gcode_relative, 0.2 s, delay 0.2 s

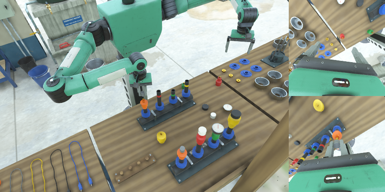R 430 -151 265, 0 0 -100, -45 -89 0, 21. L 491 455 319, 0 0 -100, -73 -69 0, 108. Base. Camera 1093 -414 983, -64 26 -72, 48 87 -11

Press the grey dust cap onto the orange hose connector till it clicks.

T1 G91 G1 X-0.5 Y-0.3 Z-12.2 A0.0 B0.0 C0.0 S11.1
